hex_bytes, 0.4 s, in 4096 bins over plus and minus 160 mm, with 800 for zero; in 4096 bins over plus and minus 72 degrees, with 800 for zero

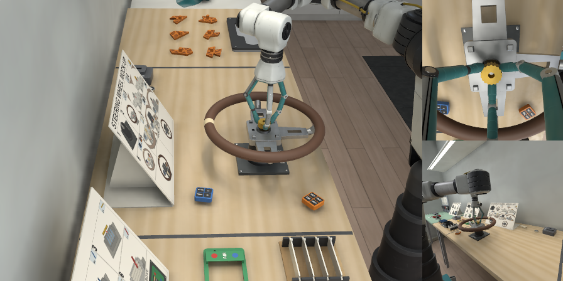R 176 821 1263, 0 100 -1, 87 0 -49, 28, tips 0 -22 198, 17 9 198, -18 9 198. Base. Camera 957, 1 58 82, 100 -2 0

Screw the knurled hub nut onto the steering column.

7E68088018057FCD1BEC0800800800800800800800800800800800800
